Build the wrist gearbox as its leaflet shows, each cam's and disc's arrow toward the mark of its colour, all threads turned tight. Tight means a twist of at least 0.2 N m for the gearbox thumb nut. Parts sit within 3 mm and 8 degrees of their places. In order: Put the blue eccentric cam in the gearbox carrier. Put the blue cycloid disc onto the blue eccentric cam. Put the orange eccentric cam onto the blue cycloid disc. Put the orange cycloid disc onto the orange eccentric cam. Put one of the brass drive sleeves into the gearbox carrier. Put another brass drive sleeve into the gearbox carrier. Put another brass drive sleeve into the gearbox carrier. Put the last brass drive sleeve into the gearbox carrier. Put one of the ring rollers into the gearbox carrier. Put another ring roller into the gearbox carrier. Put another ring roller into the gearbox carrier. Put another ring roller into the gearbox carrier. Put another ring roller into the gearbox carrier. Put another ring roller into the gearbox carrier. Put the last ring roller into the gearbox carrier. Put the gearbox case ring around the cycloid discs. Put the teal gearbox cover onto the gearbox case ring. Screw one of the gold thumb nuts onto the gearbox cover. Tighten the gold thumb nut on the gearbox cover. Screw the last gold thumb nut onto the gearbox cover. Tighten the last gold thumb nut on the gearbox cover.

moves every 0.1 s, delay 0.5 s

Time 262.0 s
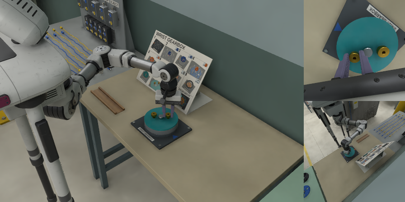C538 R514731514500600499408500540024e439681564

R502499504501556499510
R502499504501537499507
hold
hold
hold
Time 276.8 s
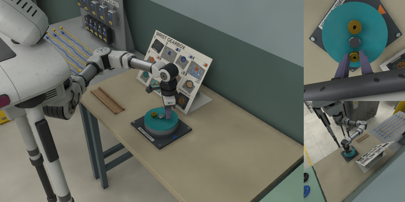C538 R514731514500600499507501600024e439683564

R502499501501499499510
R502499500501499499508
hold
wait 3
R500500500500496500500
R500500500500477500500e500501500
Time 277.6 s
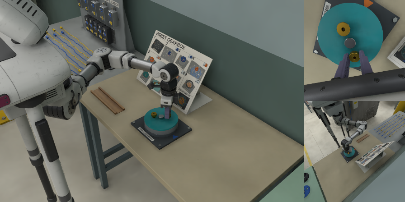C538 R514731514499600499521501598024e439683564

R500500500500456500500
R500500500500443500500
R500500500500440500500
R500501500500440500500e500498500
R500500500500440500500
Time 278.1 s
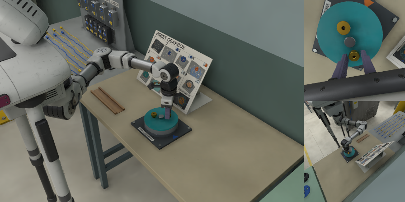C538 R514731514500600500510500600032e439682564

R500500500499440500500
R500500500499440499500
R499500500500440500500e498498501
R500500500500440500500
R500500499500440500500
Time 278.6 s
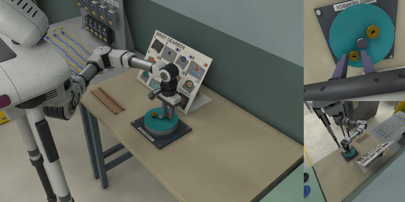C538 R515731514500600501421500561032e439681564

R500500500500444500500
R500500500500463500500
hold
hold
R500500500500500500468
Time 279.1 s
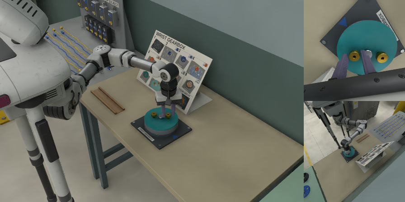C538 R514731514500600501412500453032e439678564

hold
hold
hold
hold
hold
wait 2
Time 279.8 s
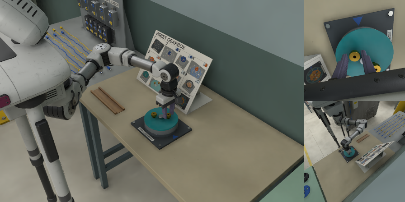C538 R514731514500600500425500434031e439677564

R500500500500523499500
R500500500500547500500
R500500500500559500500
R500500500500560500500e501507500
R500500500500560500500
R500500500500561500500
R500500500500561500500
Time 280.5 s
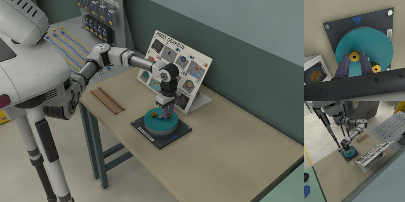C538 R514731514500600500409500459024e439678564

R500500500500561500500
R500500500501561500500
R500500500501561500500
R499500500500562500500
R500500500500557500500
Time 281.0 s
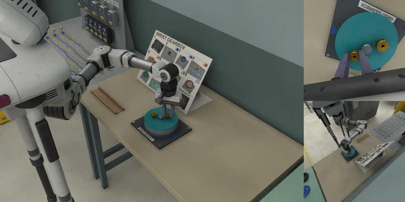C538 R514731514500600500418500558025e439681564

R500500501501538500500
hold
hold
hold
R500500501500500500510
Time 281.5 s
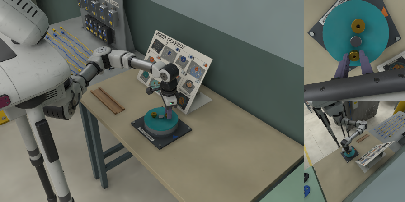C538 R514731514500600500497500600025e439682564

R500500501500500500507
hold
hold
hold
hold
R500494499e502501499
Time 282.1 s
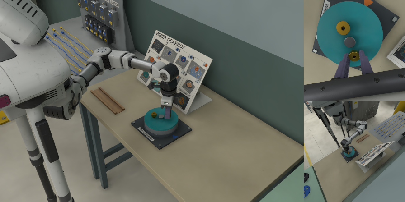C538 R514731514500600500521500598031e439682564

R500485499
R500479500500498500500
R499478500500494500500
R499476500500490500500
R500471500499486500500e498472498
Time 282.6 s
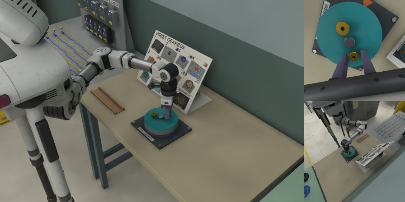C538 R514730514500600500521500598031e439682564

R500466500499483500500e497463496
R500465499499482500500e498466495
R499466499499483500500
R500466500499483501500
R500469500499485501500
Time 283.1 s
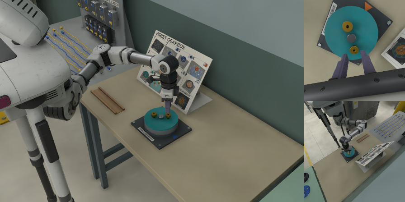C538 R514719514501600500508500600031e439675563

R500476499500488500500
R500485500500492500500
hold
hold
hold
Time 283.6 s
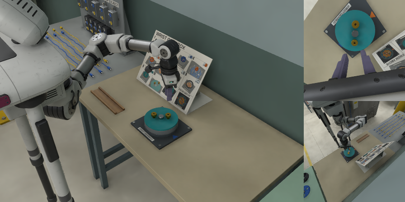C538 R514701514500600499478501598031e438661561

hold
hold
hold
hold
hold
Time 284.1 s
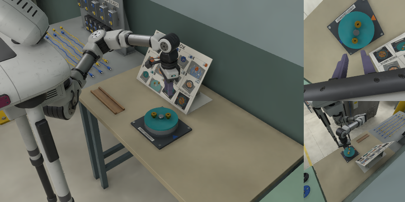C538 R514698514500600499471502596031e438659560

hold
hold
hold
hold
hold
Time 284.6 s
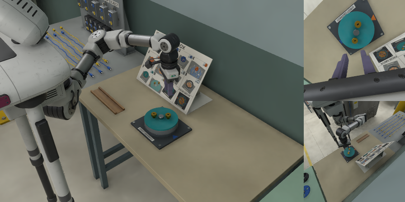C538 R514698514500600499471502596031e438659560

done
